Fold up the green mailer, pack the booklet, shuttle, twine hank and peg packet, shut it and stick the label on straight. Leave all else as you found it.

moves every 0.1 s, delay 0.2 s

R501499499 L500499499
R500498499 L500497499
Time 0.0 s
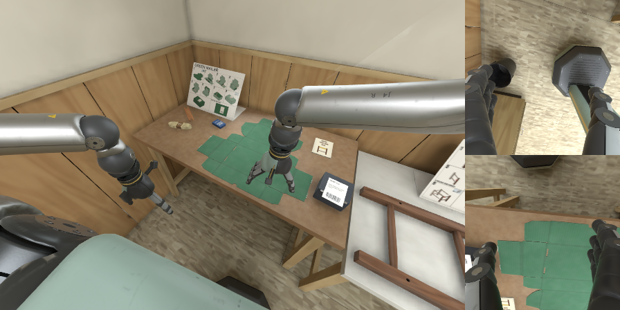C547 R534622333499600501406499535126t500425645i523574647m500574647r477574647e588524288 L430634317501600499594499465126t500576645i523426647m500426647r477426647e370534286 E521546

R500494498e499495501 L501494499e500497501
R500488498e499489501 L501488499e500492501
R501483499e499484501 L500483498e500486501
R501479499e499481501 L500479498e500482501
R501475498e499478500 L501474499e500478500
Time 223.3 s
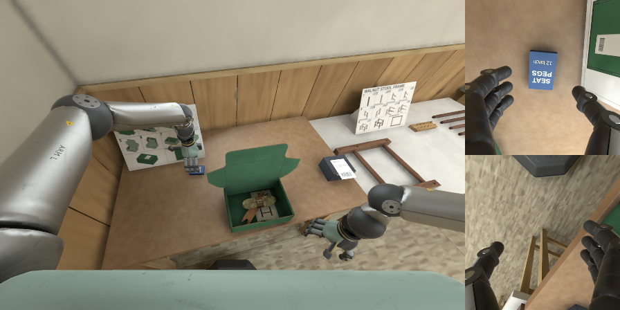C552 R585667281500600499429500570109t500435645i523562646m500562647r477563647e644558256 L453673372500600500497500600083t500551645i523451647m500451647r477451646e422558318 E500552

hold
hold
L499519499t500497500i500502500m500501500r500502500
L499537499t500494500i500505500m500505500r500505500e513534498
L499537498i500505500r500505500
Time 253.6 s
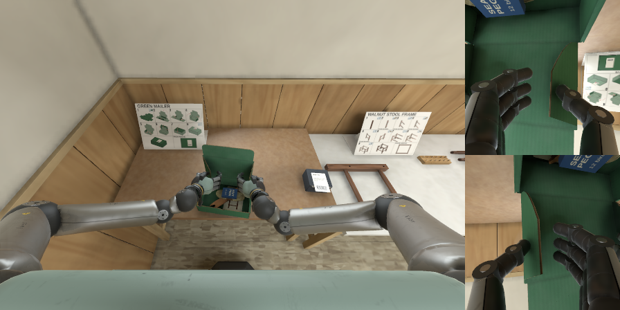C552 R519669348485557581402500482031t500474645i523523646m500523647r477522647e606606285 L477669351528557577406500534033t500527646i523478646m500477646r477477647e384601276 E500552

Lt500497499
R503499496500498500500t500500499i500502500m500502500r500503500 L495499498500502500500t500500499i500496500m500497500r500497500
R514498486500491500500t500496500i500506500m500506500r500507500 L478499495500508500500t500505499i500493500m500494500r500493500
R525497477500484500500t500491500i500509500m500509500r500510500 L462498492500514500500t500511499i500490500m500491500r500490500
R528496475500481500500t500486500i500510500m500511500r500511500 L456497487500517500500t500515499i500490500m500490500r500490500
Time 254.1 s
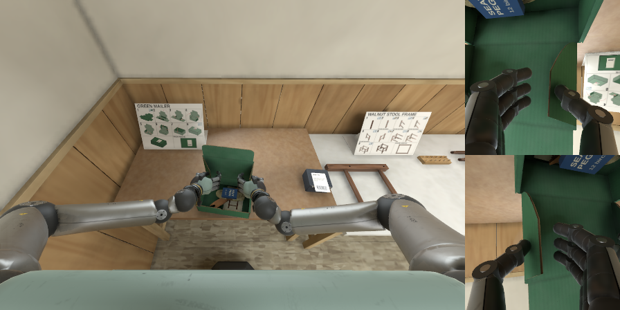C552 R522669345481558580403500476034t500474645i523525647m500525647r477525647e611603283 L473669350532557576408500538035t500527645i523475646m500474646r477475647e380597274 E500552

R527497479500481501500 L457496487500518500500t500511500e469462479
R525499489500481501500t500494500m500504500 L462498494500518500500t500505500e478467486
R524500500500481500500t500499500i500502500 L468499502500518500500t500500501
R525501507500480500500 L472500506499519500500t500498500
R526501510499480500500 L474499510499519500500
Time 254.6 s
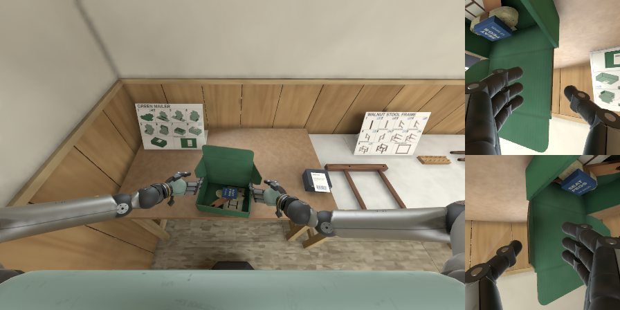C552 R535668339455557569417501445055t500462645i523535647m500535647r477535647e631586273 L453668347554557562425500566057t500540645i523465646m500465646r477465647e366580265 E500552

R526500512499481500500e510475499 L476499514500519500500t500498500
R524499515500481500500e504481505 L479499517500519500500
R520499519500481500500 L482499519500519500500
R515500523500481500500 L486499522500518500500
R511500525500481500500 L493499524500518500500
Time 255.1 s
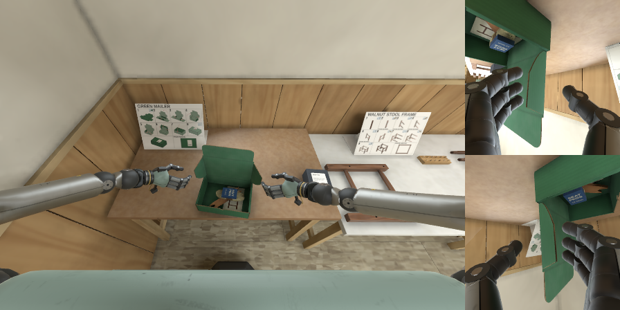C552 R547668345434557548441500419055t500462645i523535646m500535647r477536647e635574273 L441668354572557539452500588055t500537645i523465646m500465646r477465647e367576270 E500552

R508499527500482500500 L500498525500518500500
R503499529499483500500 L507498522499517500500
R496498527500484500500 L512498517500515500500
R487497517500490500500 L517498511500512501500
R481497505500494500500 L520497505500511501500
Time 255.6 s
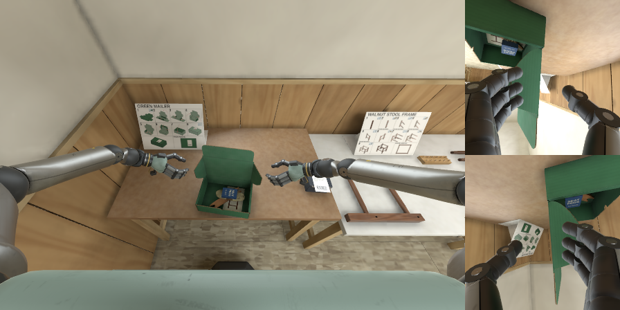C552 R549668359421557524471500404055t500462645i523535647m500535647r477536647e627574286 L441668365581557515482500598055t500537645i523465646m500465646r477465647e380577288 E500552

R480497496500495500500 L521497499500511500500
R480498491500495500500 L521498495500510500500
R480499489500496500500 L522499494500507500500
R482500491 L523500494500504500500
R489499494 L523499497
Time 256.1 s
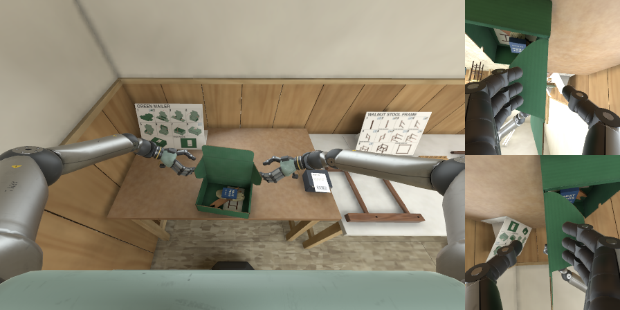C552 R539667358419557516481499402055t500462645i523535646m500535647r477535647e622575291 L452667365582557500500500600055t500537645i523465646m500465646r477465647e390576298 E500552

R496499497 L519499498
Rr500501500 L511499499
hold
Rr500501499 Lr500499500
hold
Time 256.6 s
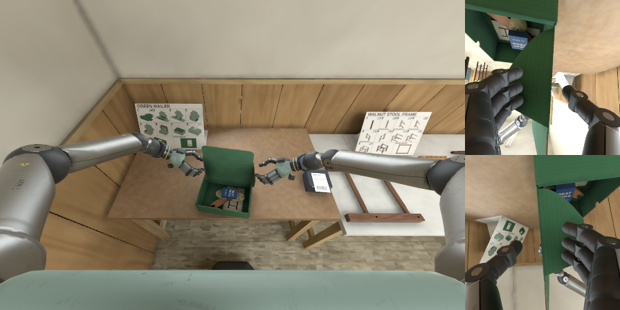C552 R536667357419557515481499402055t500462645i523535646m500535647r477535647e621575292 L460667365582557498502500600055t500537645i523465646m500465646r477465647e392577299 E500552

Rr500502500
hold
L500499498
L500498497
hold
L500499499
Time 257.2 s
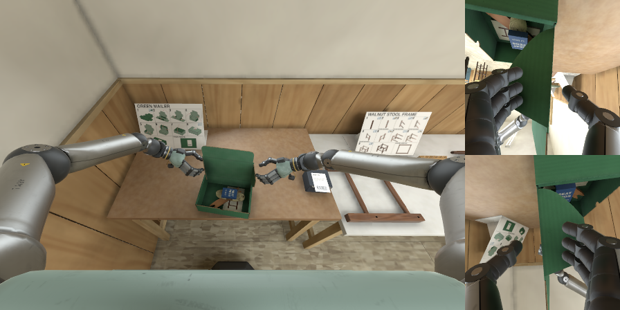C552 R536667357419557515481499402055t500462645i523535646m500535647r477535646e621575292 L460667365582557498502500600055t500537645i523465646m500465646r477464646e391577299 E500552

hold
hold
R498499494500502500500e501498500 L501499500500502500500t500496500i500504500m500504500r500504500
R495499489500505500500 L503499501500505500500t500495500i500505500r500505500
R495499489501504500500 L505499501500505500500m500504500
R497499494500502500500 L506498500t500495500i500505500m500504500r500505500
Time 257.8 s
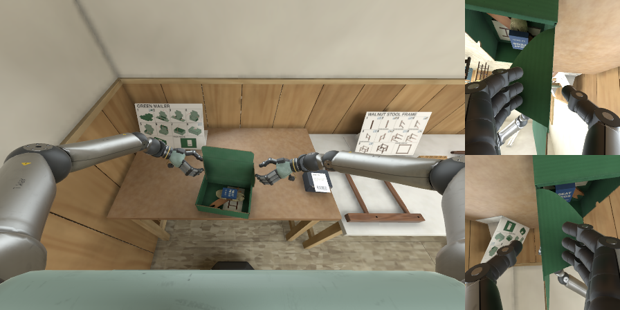C552 R535667355420557518478499403055t500462645i523535646m500535647r477535646e623574290 L460667365582557495505500600050t500535645i523467646m500467646r477465647e394577301 E500552

R498499498r500502501 L507499498t500495500i500505500m500504500r500505500
L507499497t500495500i500505500m500504500r500505500
R498499498 L507500497t500495500i500505500m500504500r500505500
L507499498t500495500i500504500m500504500r500505500
Rr500502500 L507499499t500495500i500504500m500504500r500499500
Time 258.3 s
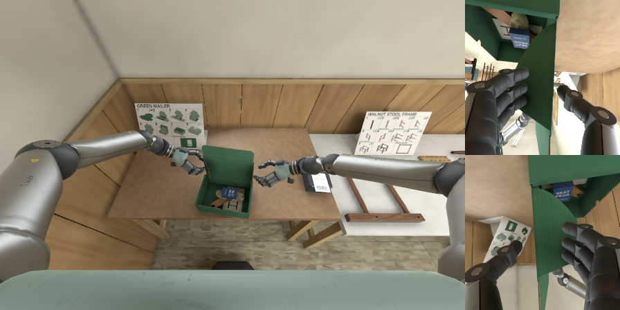C552 R534667354420557519476499403055t500462645i523535646m500535647r477535647e623574290 L464667365582557494507500600038t500528645i523474646m500472646r477471646e396577302 E500552

R499500499 L507499499t500495500i500504500m500504500r500498500
L506499499t500501500i500504500m500504500
R498499499 L505499499i500504500m500504500
L504499499t500502500i500504500m500504500
R498499498 L505499499i500504500m500504500
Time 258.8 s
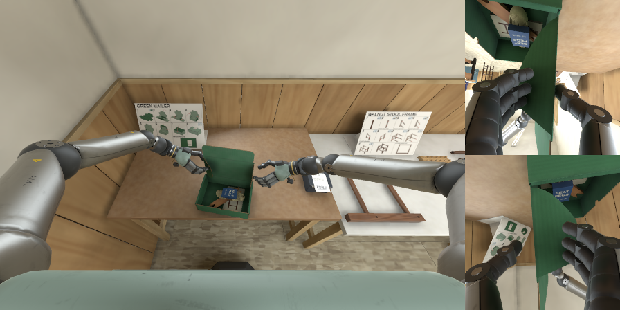C552 R534667354420557519476499403055t500462645i523535646m500535647r477536647e623574290 L467667365582557494507501600029t500526645i523480646m500478646r477470646e396577303 E500552

L505499500i500504500m500504500
L504499500i500504500m500504500
R499499499r500501500 L503499500i500504500m500504500
R498499499 L503499500i500504500m500499500
L503499500i500504500
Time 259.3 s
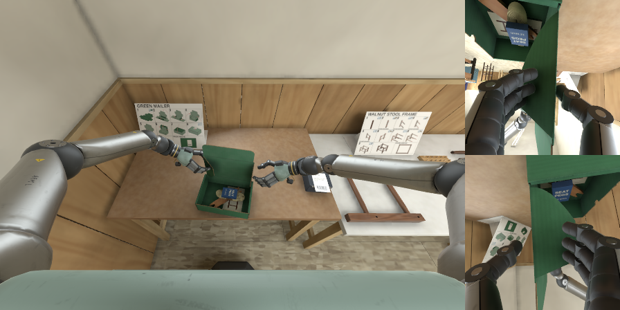C552 R533667354420557519476499403055t500462645i523535646m500535647r477536647e623574290 L469667365582557494507501600025t500526645i523486646m500483646r477470646e397577303 E500552

L503499499i500504500
R497499499 L503499499i500505500
R495499498 L503499500i500505500
R494499498 L502499500i500505500
R494499499r500501501 Lt500497500i500500499m500501500r500501500
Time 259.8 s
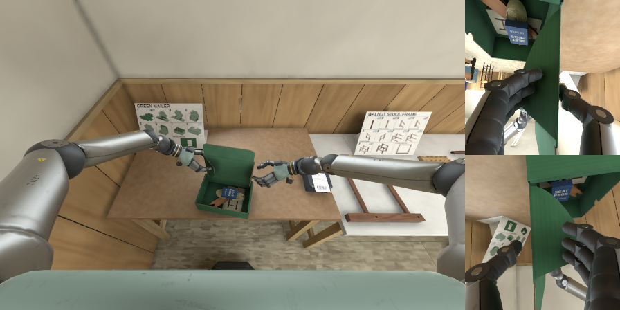C552 R532667354420557519476499403055t500462645i523535646m500535647r477536646e623575290 L470667366582557494507501600027t500526645i523492647m500481646r477470646e398578304 E500552

R493499500 L501499499t500494499i500501499m500502500r500503500
R492499500 Lm500503500
R491499501 Lt500494498i500502499m500504499r500505499
R491499501 Lt500494498i500504499m500505499r500505499
R492499502r500500499 Lt500493498r500505499
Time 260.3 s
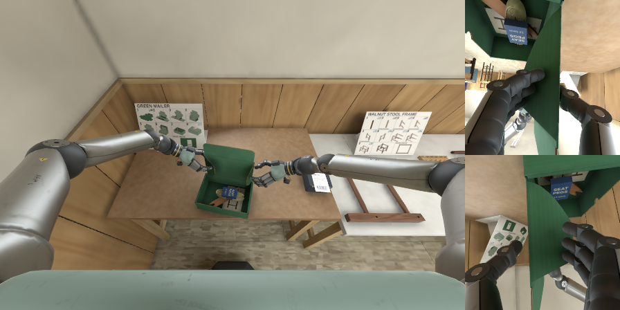C552 R528667354420557519476499403055t500462645i523535646m500535647r477536647e621575291 L471667366582557494507501600023t500523645i523493646m500482647r477472647e399578304 E500552

R492499502 Lt500493498i500504499m500504499
R494499501 Lt500492498i500505499m500504499r500503500
Rr500499500 Lt500491498i500506498m500504499r500503500
Lm500505499r500504500
Lt500491497i500508497m500505498r500504499
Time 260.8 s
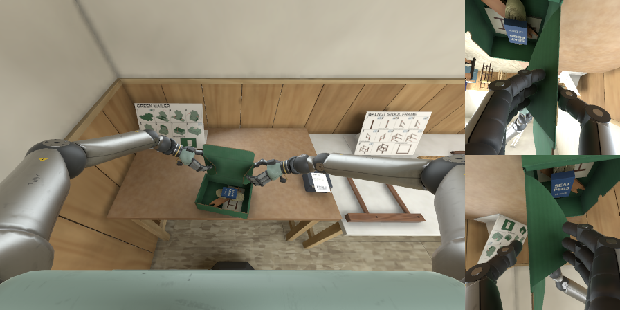C552 R525667355420557519476499403055t500462645i523535646m500535647r477537646e620576293 L471667366582557494507501600016t500520644i523495646m500486646r477477646e399578304 E500552

Lt500490497i500509496m500505498r500504499
Lt500490497i500510496m500505499r500504499
Rr500497501 Lt500490496i500510496
Lt500489496i500511495m500504499r500503499
Lt500489496i500512495m500504499r500503499
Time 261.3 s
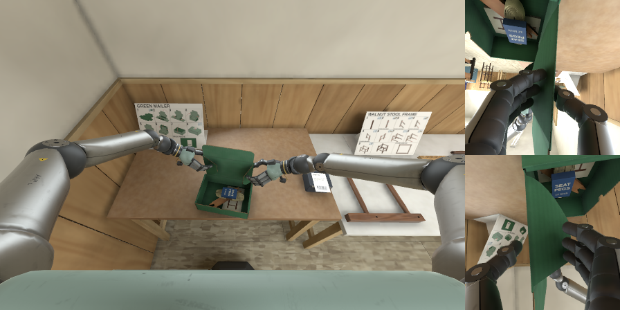C552 R525667355420557519476499403055t500462645i523535646m500535647r477537647e620576293 L471667366582557494507501600008t500516643i523497646m500490645r477482645e399578304 E500552

Rr500496500 Lt500489496i500513494m500504498r500503499
Rr500496499 Lt500489496i500513494m500505498r500503499
Rr500495499 Lt500488496i500514494r500503500
Lt500487495i500515493m500505498r500503500
Rr500496499 Lt500486494i500516492m500506498
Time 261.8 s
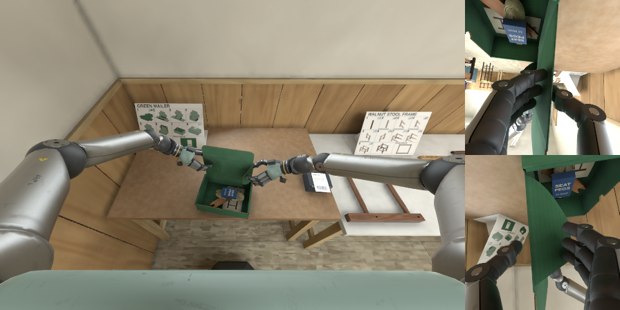C552 R525667355420557519476499403055t500462645i523535647m500535647r477536647e620576293 L471667366582557494507501600003t500514643i523498646m500493644r477486644e399578304 E500552

Lt500485494i500517492m500507498r500503500
Lt500484493i500517491r500503499
Lt500483493i500518491m500508497r500503499
Lt500482492i500519490m500509496r500504499
hold
Lt500480491i500519489m500510496
Rr500498500
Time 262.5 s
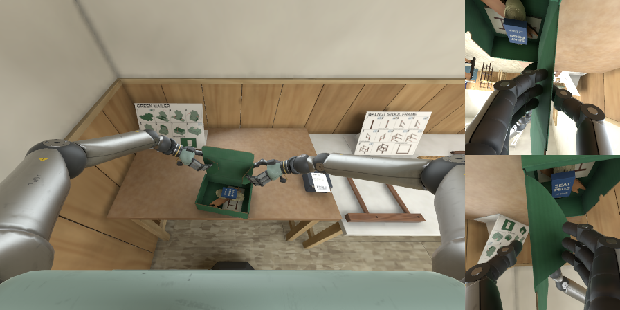C552 R525667355420557519476499403055t500462645i523535646m500535647r477535646e620576293 L471667366582557494507501600002t500514644i523499647m500494645r477489644e399578304 E500552

Lt500478490i500520489m500511496r500505498
R499499500t500503500i500497500m500497500r500499500 Lt500478489i500521488m500511495
R497499500500501500500t500505500i500495500m500495500r500499500
R495499500t500505500m500495500r500499500 Lt500477488i500522487m500512494r500506497
R494499499500501500500t500505500i500495500m500495500r500499500
R493499499t500505500i500495500m500495500r500500501 Lt500475487i500523486m500513493r500507497
R492499500t500505500i500495500m500495500r500500501
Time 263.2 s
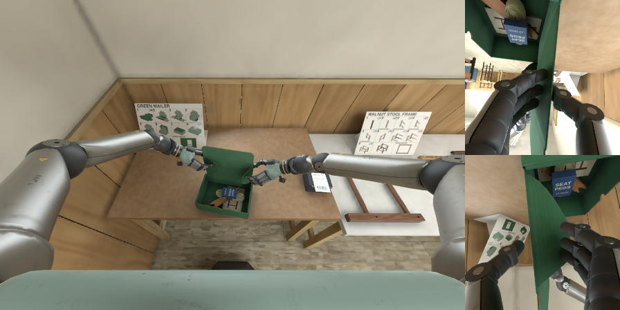C552 R524667356420557520475499403047t500466645i523531647m500531647r477535647e619576293 L471667366582557494507501600001t500514644i523499647m500494645r477489644e399578304 E500552

R492499501t500505500i500495500m500495500r500499500 L500499499t500474486m500514493
R493500501t500505500i500495500m500495500r500499499
R494500501t500505500i500495500m500495500
R494499501t500505500i500495500m500495500 Li500524485r500508497
R495499501t500505500i500495500m500499500
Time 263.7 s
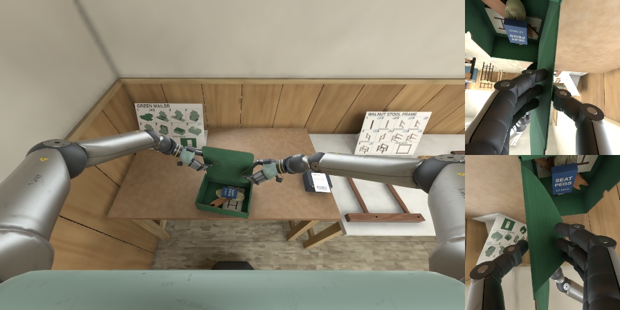C552 R521667356420557520475499403033t500473645i523524647m500523647r477535646e617577295 L471667366582557494507501600001t500513644i523499647m500494645r477489644e399578304 E500552

R495499501t500505500i500495500
R496499501t500505500i500495500m500501500
R496499501t500505500i500495500
R495499501t500499500i500495500
R495499501i500495500
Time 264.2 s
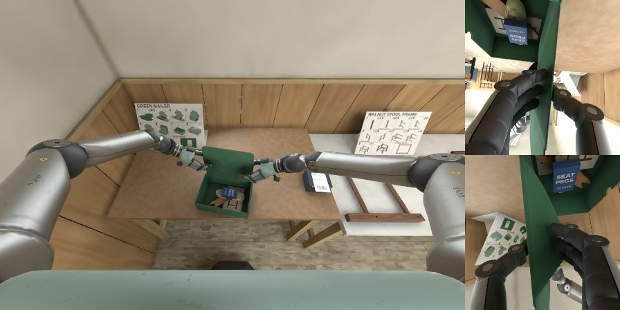C552 R518667357421557520475499403026t500479645i523517647m500523647r477535646e616578296 L471667366582557494507501600001t500513644i523499647m500494645r477490644e399578304 E500552

R496499501t500498500i500495500
R497499501t500512496i500496498m500494498r500495499
R498499501t500524490i500490495m500488496r500488498
R498499501t500533483i500485493m500483494r500482497
R497499500t500523488m500488496r500488498
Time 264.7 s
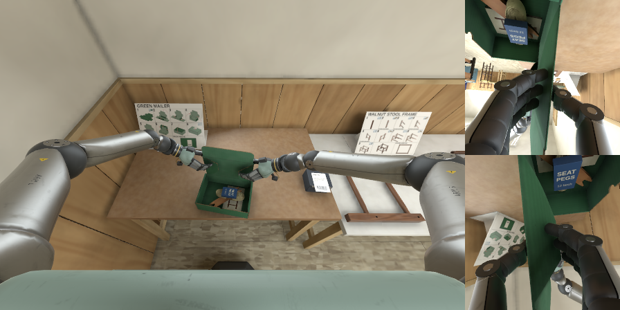C552 R517667358421557520475499403021t500482644i523511646m500520646r477533646e614578297 L471667366582557494507501600001t500513644i523499647m500494645r477489644e399578304 E500552

R498499500t500517490i500483492m500490496r500492498 Lt500479490i500521487m500512494r500506497
R498499500i500482491m500489496r500497499 Lt500480491
R498499500t500520490i500479491m500485495r500494499 Lt500483493i500519489m500510495r500504498
Lt500482492i500519488m500511495r500505498
Lt500478489i500521487m500512494r500507497
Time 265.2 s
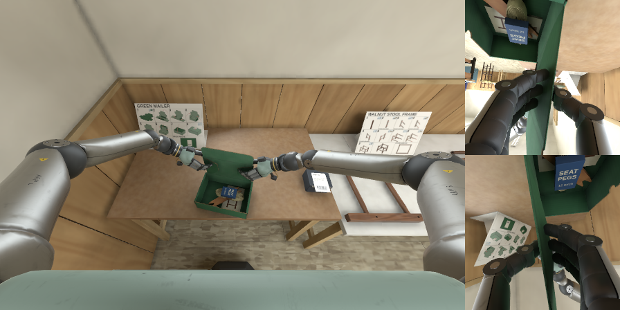C552 R516667359421557520475499403004t500493641i523509645m500514644r477520644e613579298 L471667366582557494507501600001t500514644i523500646m500494645r477488644e399578304 E500552

Rt500521488i500479490m500484494r500493498 Lt500475487i500522486m500514493r500509497
Lt500474486i500523485m500515492r500509496
hold
hold
hold
hold
hold
hold
Rt500521489m500484493
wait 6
R499499499501500500500
Rt500520489m500483492r500493497
hold
hold
Lt500475487i500524484
hold
hold
hold
Rt500519490r500493497
hold
hold
R500498502501498500500 L503499497501498500500
R502498504501496500500 L505499496501496500500
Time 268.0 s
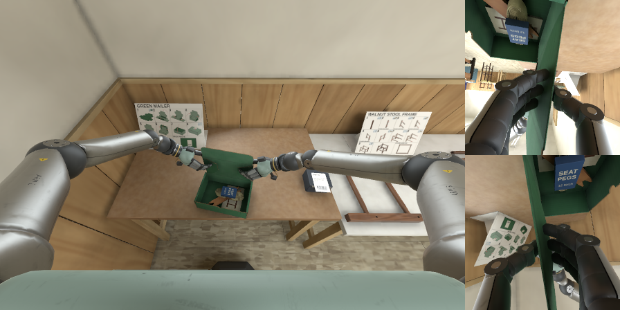C552 R516667359421557520474499403003t500492642i523508646m500513645r477518644e613579297 L470667366582557494507501600001t500514644i523500646m500495645r477489644e399578304 E500552

R502499505501495500500 L505499495500495500500
R502499506501494500500 L505499495500495500500
R502499506500494500500m500482491r500493497 L506499495500495500500
R502499505500495500500 L506499495501495500500
R502499505501495500500 L506499495501495500500
